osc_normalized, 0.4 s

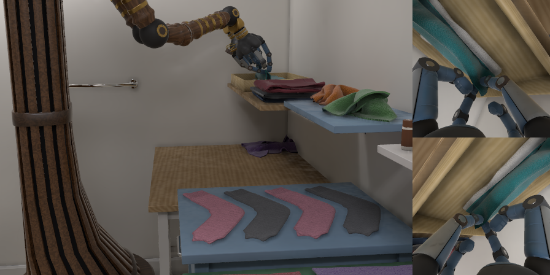R 825 -2 1154, 56 -3 -83, 82 -14 56, 2, tips 0 -7 177, 34 0 132, -2 15 181, -34 0 133. L 868 215 1156, 54 -17 -83, -82 14 -56, 3, tips 0 8 178, 34 0 132, 3 -14 180, -34 0 132. Camera 46 -1943 1282, 25 95 -20, 97 -26 -1

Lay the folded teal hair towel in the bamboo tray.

[-0.016, 0.002, -0.100, 0.011, 0.045, -0.003, 1.00, 0.000, 0.000, 0.000, 0.000, 0.000, 0.000, 0.000, 0.000, 0.000, 0.000, 0.000, 0.000, -0.014, 0.007, -0.099, 0.010, 0.041, 0.000, 1.00, 0.000, 0.000, 0.000, 0.000, 0.000, 0.000, 0.000, 0.000, 0.000, 0.000, 0.000, 0.000]
